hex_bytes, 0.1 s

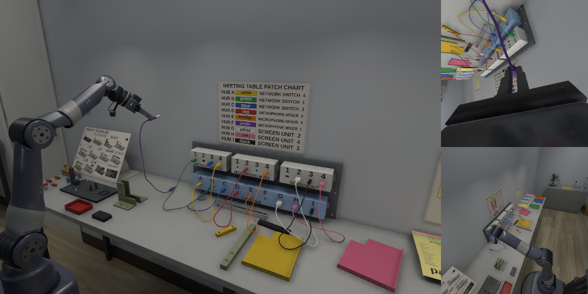R -316 213 1156, 71 64 30, -39 0 92, 12. Base. Camera 640, 0 29 96, 100 1 0

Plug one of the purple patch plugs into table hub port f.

7577E171E76F75579AFFF800800800
